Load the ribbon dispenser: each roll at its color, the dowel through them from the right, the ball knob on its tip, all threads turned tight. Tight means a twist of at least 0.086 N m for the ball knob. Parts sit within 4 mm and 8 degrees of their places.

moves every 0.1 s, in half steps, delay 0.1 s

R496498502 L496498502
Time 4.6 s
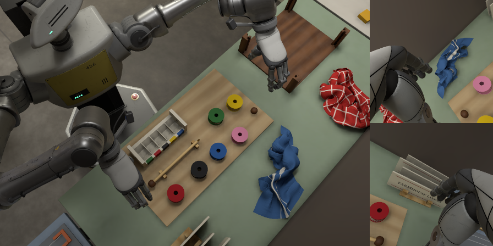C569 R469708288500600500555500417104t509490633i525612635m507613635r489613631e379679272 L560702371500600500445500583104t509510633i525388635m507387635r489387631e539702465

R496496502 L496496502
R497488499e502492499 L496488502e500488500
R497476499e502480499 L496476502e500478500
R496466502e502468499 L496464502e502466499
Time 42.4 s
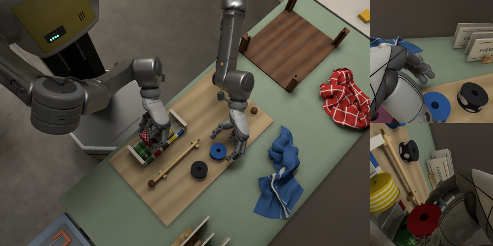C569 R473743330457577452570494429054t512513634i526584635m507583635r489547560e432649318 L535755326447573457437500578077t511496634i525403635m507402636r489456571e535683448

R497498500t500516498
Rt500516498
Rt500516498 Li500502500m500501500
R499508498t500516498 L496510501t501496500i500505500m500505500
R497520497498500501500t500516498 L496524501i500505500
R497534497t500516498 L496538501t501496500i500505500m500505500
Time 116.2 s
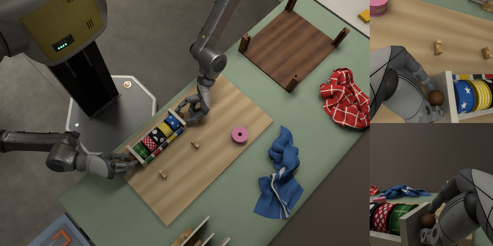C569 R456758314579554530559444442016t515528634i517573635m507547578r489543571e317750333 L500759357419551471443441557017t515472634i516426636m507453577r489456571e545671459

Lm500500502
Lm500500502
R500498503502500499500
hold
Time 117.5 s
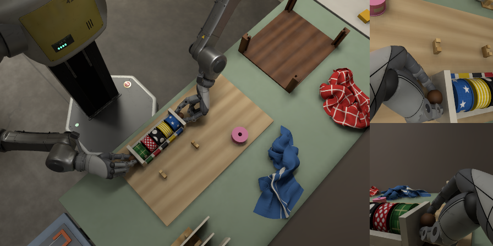C569 R456758314577555532562450439012t515530635i517570636m507547580r489543571e317750332 L499759357421554471440446560012t515469635i516430636m507453580r489456571e544673460

R502498496529500531500t502523493i503480493 L495496504470498471500t502477492i504522491
R502496496528500529500t501517495i502486495m500500496r500500497 L495496504470498471500t502479493m500500497r500500497e471582559
R502496496528500529500t501510497i501492497m500500497r500500497 L497496505468500472500t502478493i504522492m500500497r500500497
R502498496528500529500t501510497m500500497r500500497 L497496505469500474500t502479493m500500497r500500497
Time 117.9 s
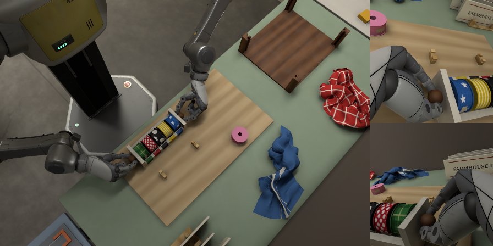C569 R456758314564562545569478431009t515532634i517568635m507547577r489543568e318742318 L500759357435563458431474568009t516467634i518431635m507453576r489456568e540691474

R500498497526500530500t501511497i501491497m500500497r500500497e527444421 L494498505469500474500t502478493m500500497r500500497
R502498496526500530500t501514497i502489497m500500497r500501497 L494496505468500472500t502478493m500500497r500499497
R502498496528498529500t501516496i502486496m500500497r500501497 L494498505470500471500t502479493m500500497r500499497
R502498496528498529500t501518495i502484495m500500497r500501497 L494498505471500472500t502479493i503523492m500500497r500499497
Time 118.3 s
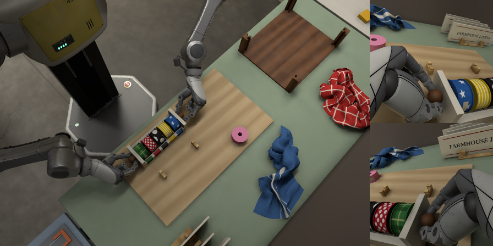C569 R456759313551564558571507430010t515532634i517568635m507547573r489544565e323732303 L499759357448565444429503571009t516467634i518431635m507453572r489456564e531707485

R502498496528500529500t501520494i502481494m500500497 L494498505469500474500t502479493m500500497
R502500496528500529500t502522493i503479493m500501497r500501498 L492498507468500472500t502478493m500499498r500499498e405602542
R502500496528500529500t502522493 L492500507470500471500t502478493m500499498
R502500496529498531500t502522492r500501499 L493500504470500471500t502478493m500499499r500499499
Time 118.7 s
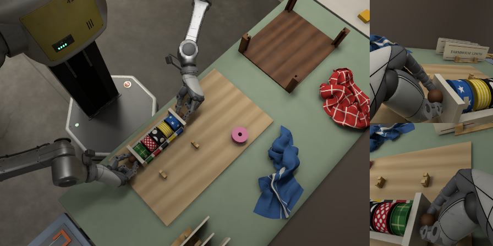C569 R456759313538560571566536434009t516532634i516568635m507547569r489545561e330722291 L499758358461561431433532567009t516467634i517432635m507452569r489455561e515726494

R502502496528498529500t502522492m500501499r500501499 L494500502468500472500t502478493
R500502497525500526500t502522492 L495500504472500474500t502478493
R499500498516500518500t502522493 L497502505483498483500t502478493
Rt501521493 L500498503t502478493
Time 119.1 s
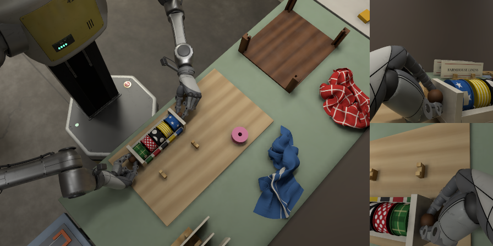C569 R457759313526550582556561445009t516533634i516568635m507549568r489546560e338714284 L499759358472552419443558558010t516468634i517432635m507452568r489454560e477754495

Rt501521493 Lt502478493
Rt501521493 Lt502478493i503522492
Rt501516495i503484495 Lt502483495i502517495
R500498500497500497500t500506499i501495499 L501496502501500502500t500494499i500506499
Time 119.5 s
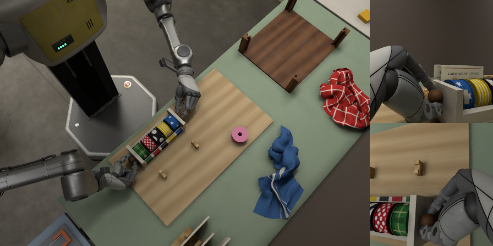C569 R456759313524549584554565446010t516532634i517568635m507549567r489546560e340714283 L499759358474551418444562555010t516468634i517432635m507452568r489454560e469757493

R500498503495500494500t500499500i500501500 L501494502504500505500t500501500i500499500
R498496504487500485500 L500494497515502514500
R498496504478500477500i500501500 L500492494522502523500i500499500
R497496505472500471500t500499500 L504494499526502528500t500500499i500499500
